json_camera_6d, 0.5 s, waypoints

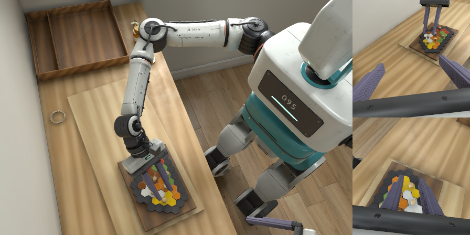R -41 235 990, 37 82 45, -75 54 -38, 35. L 180 332 803, -81 4 59, 34 -78 52, 128. Base. Camera 1083, 8 -49 -87
{"right": {"position": [-0.041, 0.235, 0.990], "rotation": [0.551, 0.197, -0.811, -0.750, 0.543, -0.377], "gripper": 0.035}, "left": {"position": [0.180, 0.332, 0.803], "rotation": [-0.480, -0.624, -0.617, 0.342, -0.781, 0.523], "gripper": 0.128}, "base": [0.000, 0.000, 0.000]}

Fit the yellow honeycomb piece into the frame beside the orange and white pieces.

{"right": {"position": [-0.060, 0.150, 0.970], "rotation": [0.381, 0.289, -0.878, -0.899, 0.335, -0.280], "gripper": 0.110}, "left": {"position": [0.180, 0.332, 0.803], "rotation": [-0.481, -0.624, -0.616, 0.342, -0.781, 0.523], "gripper": 0.128}, "base": [0.000, 0.000, 0.000]}
